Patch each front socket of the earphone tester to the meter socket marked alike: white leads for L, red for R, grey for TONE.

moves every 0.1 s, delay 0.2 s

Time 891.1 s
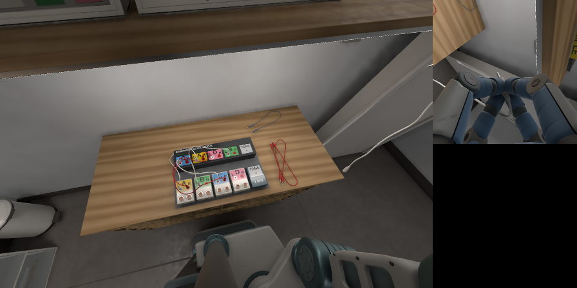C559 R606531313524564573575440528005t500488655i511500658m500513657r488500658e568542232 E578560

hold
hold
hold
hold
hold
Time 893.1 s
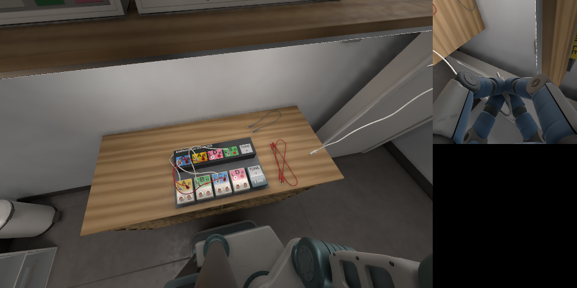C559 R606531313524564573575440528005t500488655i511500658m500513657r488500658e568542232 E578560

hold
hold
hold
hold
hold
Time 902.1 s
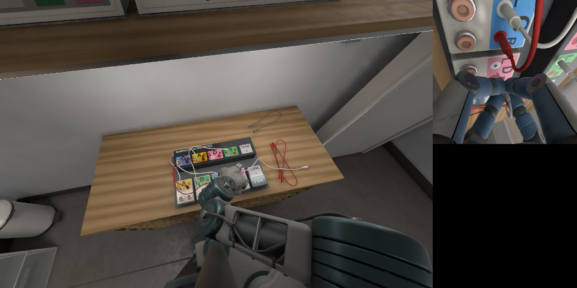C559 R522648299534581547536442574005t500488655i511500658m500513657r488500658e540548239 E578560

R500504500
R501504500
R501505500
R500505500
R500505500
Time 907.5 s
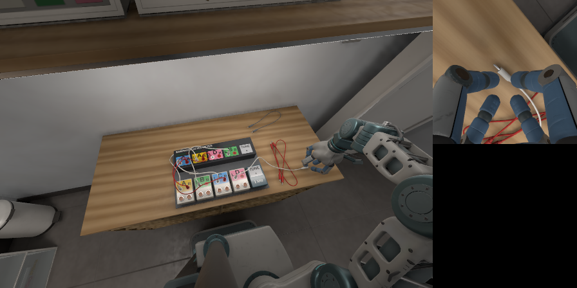C559 R612656316500600500402500479028t500477657i524500657m500524657r477500657e591557255 E578560

hold
hold
hold
Rt500491500i496500500m500509499r503500500
Rm500518504
Rm500519504
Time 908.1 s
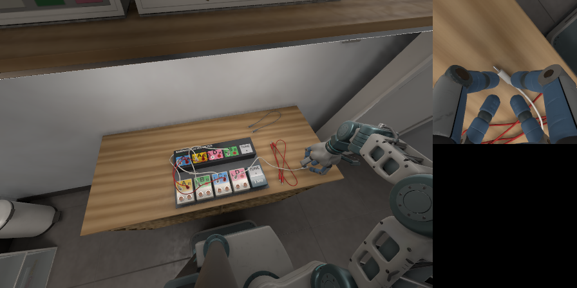C559 R612658316501600500402501479029t500476658i524500657m500524657r477500657e591558255 E578560

Rm500519503
Rm500520502
Rm500520501
Rm500520500
Rm500520498
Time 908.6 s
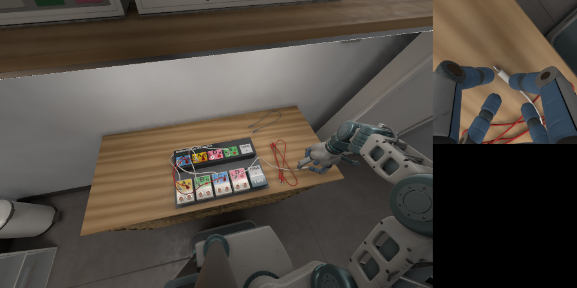C559 R612658316501600500402501479065t500468658i520500657m500551662r480500657e591558255 E578560

Rm500520497
Rm500520496
Rm500519495
Rm500515496
Rm500511497
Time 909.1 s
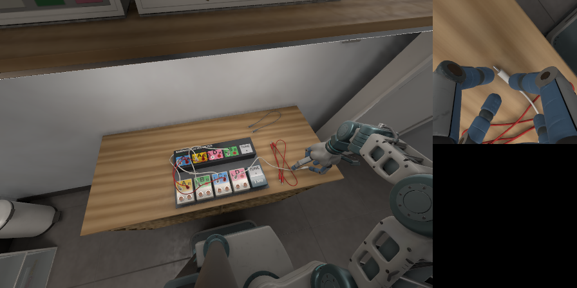C559 R612658316501600500402501479094t500468658i520500657m500580659r480500657e591558255 E578560

R500503499m500508498
R499509498500501501500m500507498
R498513497m500507498
R499513498m500506498
R499511499m500506498
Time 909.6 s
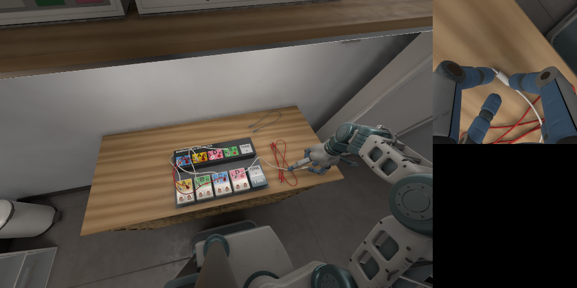C559 R611660315500600500402500480109t500468658i520500657m500596655r480500657e591558256 E578560

R499509500m500506498
R500507500m500506498
R500506500m500504498
R500505500
R500504500
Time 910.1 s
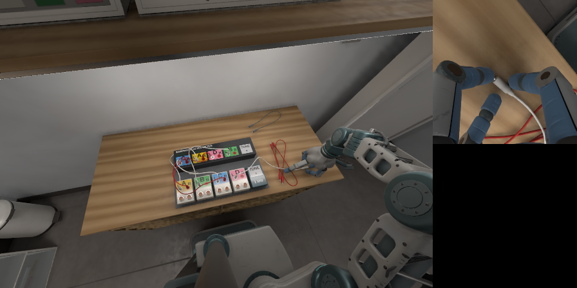C559 R611665315500600500402500480119t500468658i520500657m500605652r480500657e592560257 E578560

hold
Rt500499500
Rt500498501
hold
Rt500497501
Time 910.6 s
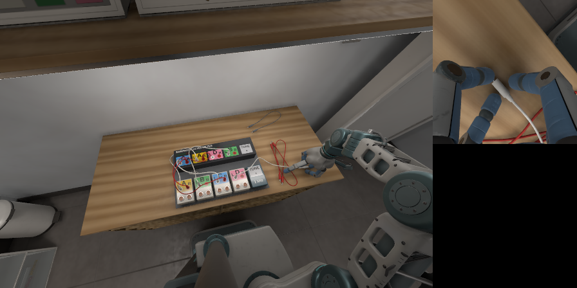C559 R611666315500600500402500480119t500468657i520500657m500606651r480500657e592561258 E578560

Rt500499501i492500500r508500500
hold
Ri492500500r508500500
Rt500499500i492500499r508500499
Ri491500498r509500498
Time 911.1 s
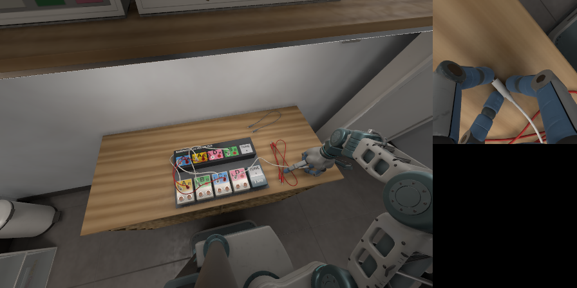C559 R611666315500600501402500480120t500467658i514500657m500606651r485500657e592561258 E578560

Ri490500497r509500498
Ri488500496r511500497
Ri486500494r513500495
Rt500501499i483500491r516500491
Rr517500490
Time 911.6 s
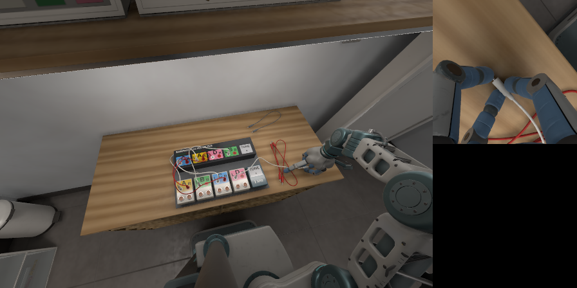C559 R611666315500600501402500480121t500467658i512500659m500606651r487500659e592561258 E578560

hold
R500503499499500500500t500500501i494500496r507500496
Ri493500495r509500494
Ri491500494r512500493
R500500499500498500500i487500492r515500491
R500496500500494500500t500499500i483500490r517500490
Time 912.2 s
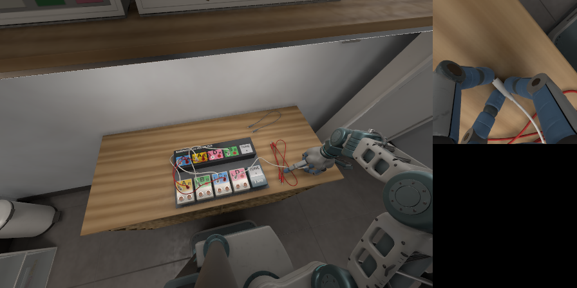C559 R611666315500600500402500480120t500468657i512500659m500606651r487500659e592561258 E578560

R500491500500487501500
R500489500500480501500
R500491500500476500500
R499495501500476500500
R500498500500482500500
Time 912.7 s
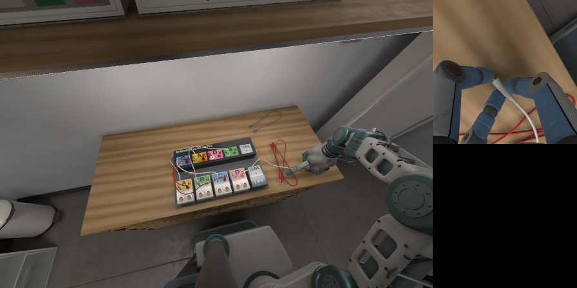C559 R611663315499600500407499463120t500467658i512500658m500606651r488500658e592560257 E578560

R501500499500491500500
hold
hold
Ri494500498m500493505r506500498
Ri490500496m500490505r510500496
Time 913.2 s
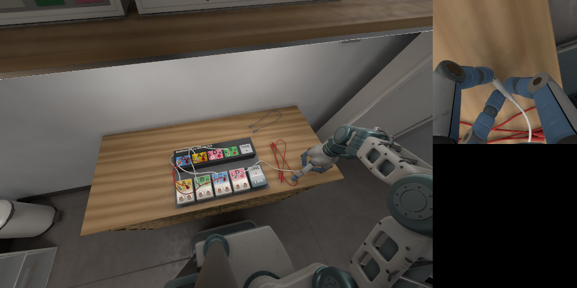C559 R611662315500600500420500440120t500467658i512500658m500606651r488500658e592560256 E578560

Ri487500495m500481508r514500494
Ri486500494m500481508r515500493
Ri484500492m500480507r517500491
Ri483500490m500480505r517500490
Rm500480504
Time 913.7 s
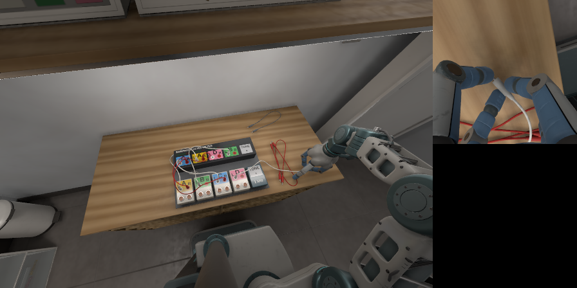C559 R611662315500600500420500441102t500467658i513500659m500587660r488500659e592560256 E578560

Ri483500490m500480503
Rm500480502
Rm500480501
hold
hold
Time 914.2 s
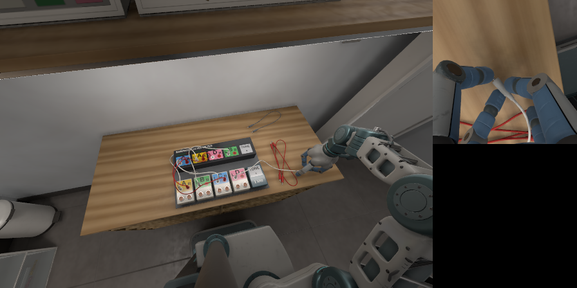C559 R611662315500600500420500441073t500467658i512500659m500559665r488500659e592560256 E578560

Ri492500495m500497498r508500495
Ri488500493m500480497r512500493
Ri485500492m500480497r515500492
Ri483500490m500481496r517500490
Rm500483496
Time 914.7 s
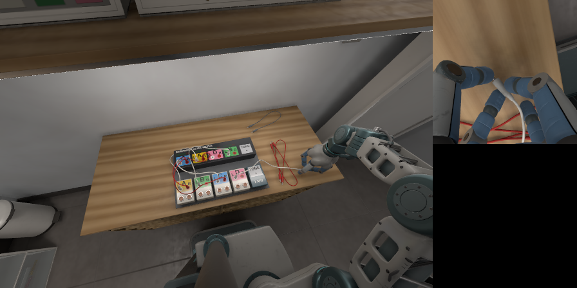C559 R611662315500600500420500441055t500467658i512500658m500541664r488500658e592560256 E578560

Ri483500490m500484496r517500490
Rm500486496
hold
hold
Ri491500496m500488496r509500496
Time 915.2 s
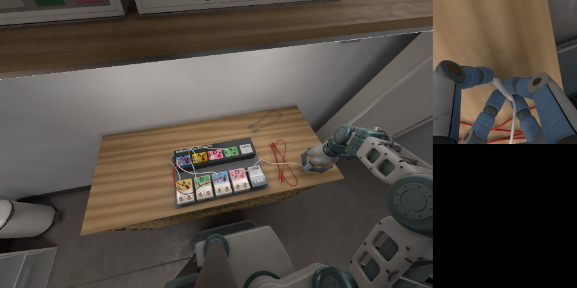C559 R611662315500600500420500441037t500467658i512500658m500523660r488500658e592560256 E578560

Ri487500494m500486495r513500494
Ri485500493m500485495r515500493
Ri484500492m500489496r516500492
Ri483500490m500489496r517500490
Rm500488495
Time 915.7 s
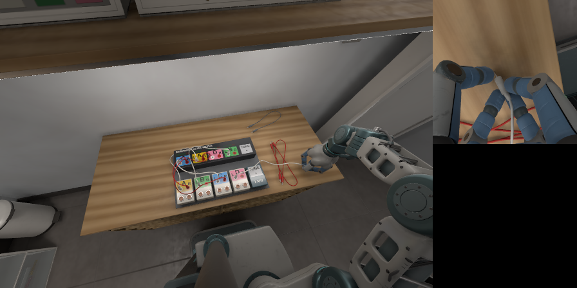C559 R611662315500600500420500441029t500467658i512500659m500515658r488500659e592560256 E578560

hold
hold
hold
Rt500513502i491500496m500499499r509500496
Ri488500494m500499498r513500493
Rt500515500i484500491r517500491
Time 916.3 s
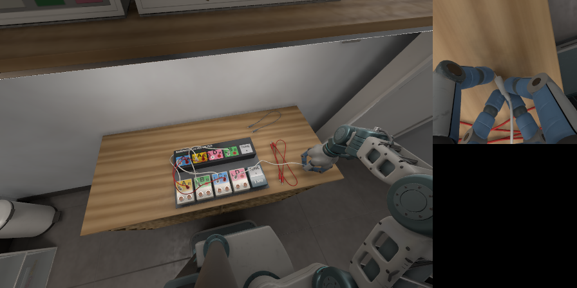C559 R611662315500600500420500441028t500467658i512500658m500514658r488500658e592560256 E578560

Rt500511498i483500490m500497497r517500490
Rm500495496
Rt500510496i483500490m500493496r517500490
hold
hold
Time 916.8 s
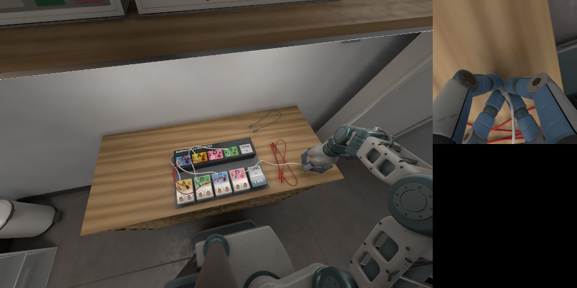C559 R611662315500600500420500441014t500482659i512500658m500516657r488500658e592560256 E578560

hold
Rt500512494i486500492m500488494r515500492
Rt500523486i469500479m500472482r531500479
Rt500532477i457500462m500459466r544500462
Rt500531478i456500461m500459466r544500461
Rr544500461
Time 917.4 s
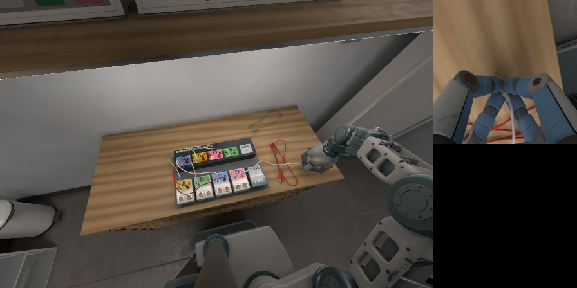C559 R611662315500600500420500441009t500486657i512500658m500514656r488500658e592560256 E578560

hold
R499501500
R499498500
R500494500
R500489500
R500485500
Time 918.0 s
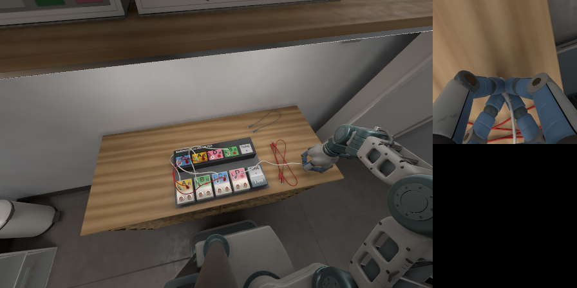C559 R611661315500600500420500441006t500488656i511500657m500513656r489500658e591559256 E578560

R500484500
R500483500
R500484500
R500486500
hold
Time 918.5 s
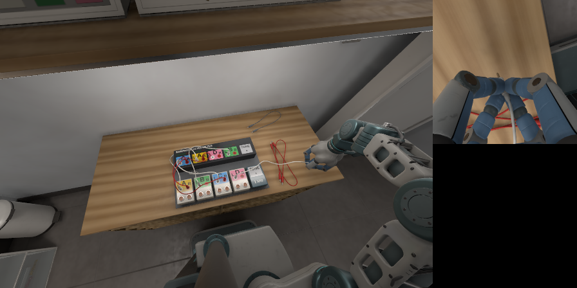C559 R611654315500600500420500441006t500488656i511500657m500513656r489500658e591557253 E578560

hold
hold
hold
hold
R492496501499500501500
R482491502
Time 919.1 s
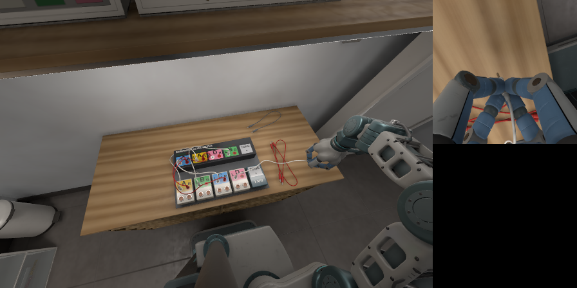C559 R611651315500600500420500441006t500488656i511500657m500513656r489500658e590556252 E578560

R471486503499500502500
R464483503498500504500
R459480503497501505500
R456479504497501506500
R456479504497501506500
